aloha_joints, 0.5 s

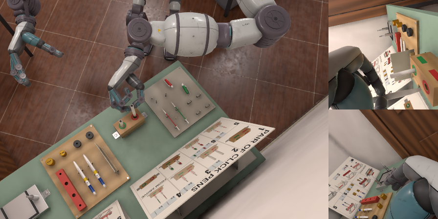R joints 90 79 -61 126 13 -29 151, 761 -260 962, 53 81 -26, 84 -55 0, 119, tips 21 -14 152, 30 130 154, 6 130 155. L joints 115 38 -82 117 7 -77 9, 851 73 938, 76 53 -37, -60 79 -9, 0, tips 24 -45 133, 28 -70 136, 9 -56 78. Torso joints 270. Base. Camera 1156 226 1838, -34 -5 -94, -17 99 0
[1.999, 0.659, -1.433, 2.043, 0.121, -1.343, 0.164, 0.00, 0.024, -0.045, 0.133, 0.028, -0.070, 0.136, 0.009, -0.056, 0.078, 1.575, 1.371, -1.062, 2.205, 0.229, -0.506, 2.637, 1.00, 0.021, -0.014, 0.152, 0.030, 0.130, 0.154, 0.006, 0.130, 0.155, 0.270, 0.000, 0.000, 0.000]

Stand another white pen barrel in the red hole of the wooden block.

[1.945, 0.659, -1.445, 2.034, 0.040, -1.321, 0.198, 0.00, 0.024, -0.049, 0.131, 0.028, -0.066, 0.134, 0.009, -0.056, 0.078, 1.575, 1.371, -1.062, 2.205, 0.229, -0.506, 2.638, 1.00, 0.021, -0.014, 0.152, 0.030, 0.130, 0.154, 0.006, 0.130, 0.155, 0.270, 0.000, 0.000, 0.000]
